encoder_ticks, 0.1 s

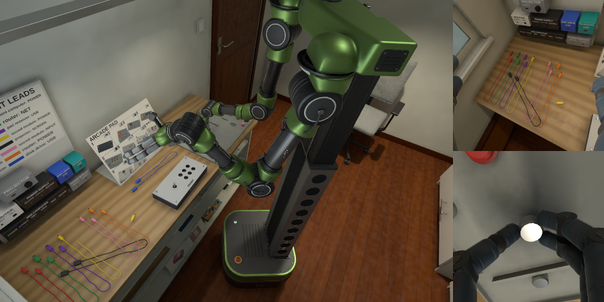R joints 37 -3 74 -10 -31 -165, 394 -467 37, 0 0 -100, -71 71 0, 16, tips 0 -16 145, 12 16 146, -12 17 147. L joints 0 8 133 34 -98 69, 598 165 522, 85 5 -53, -16 -93 -34, 126, tips 0 75 145, 12 -75 147, -12 -74 146. Torso joints 825. Base. Camera 372 811 1184, -8 -69 -72, -100 4 7
2466,2011,2888,1934,1695,170,16,0,-16,145,12,16,146,-12,17,147,2047,2143,3558,2438,935,2830,126,0,75,145,12,-75,147,-12,-74,146,825,0,0,2048

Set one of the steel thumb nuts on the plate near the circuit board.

2363,1976,2952,1935,1665,170,1,0,-7,141,12,7,143,-12,8,144,2047,2143,3558,2438,935,2830,126,0,75,145,12,-74,147,-12,-74,146,825,0,0,2048
